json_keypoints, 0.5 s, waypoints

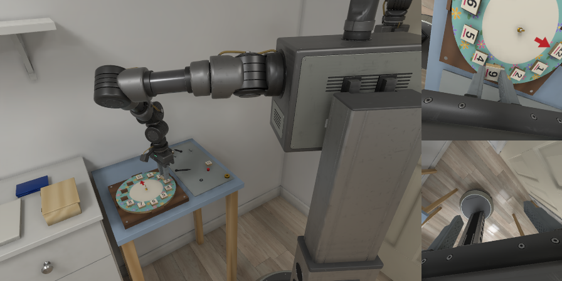R 453 -358 487, 0 0 -100, 0 -100 0, 110. L 257 573 88, 0 0 -100, 75 66 0, 25. Camera -621 376 755, 86 -1 -50, -3 -100 -4
{"right": {"points": [453.2, -357.7, 607.2, 453.2, -292.7, 487.2, 453.2, -422.7, 487.2]}, "left": {"points": [257.3, 573.6, 208.3, 274.2, 587.9, 88.2, 240.5, 558.3, 88.3]}}

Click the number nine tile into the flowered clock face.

{"right": {"points": [453.6, -357.8, 607.1, 453.6, -292.8, 487.0, 453.5, -422.8, 487.1]}, "left": {"points": [202.3, 700.7, 200.4, 211.2, 705.7, 80.5, 194.2, 695.0, 80.4]}}
